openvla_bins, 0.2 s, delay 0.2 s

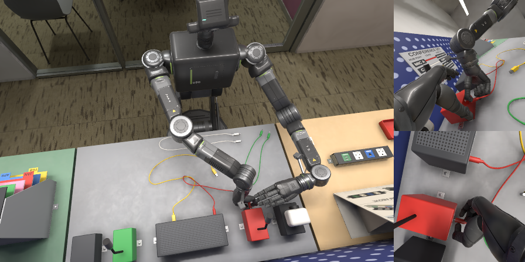R 238 331 954, 69 59 42, -68 33 65, 8, tips 17 30 107, 18 64 108, 7 43 74, -10 41 64, -21 39 58. L 280 263 888, -60 55 58, 72 6 70, 96, tips 15 12 123, 21 -106 124, 4 -106 125, -13 -107 122, -28 -104 102. Base. Camera 1851, 2 -44 -90

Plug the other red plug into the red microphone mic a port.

127 121 132 128 128 128 20 128 128 128 128 127 128 128 128 128 128 127 128 128 128 128 128 128 128 128 128 128 255 128 128 128 128 128 128 128 128 128 128 128 128 128 128 128 128 128 128
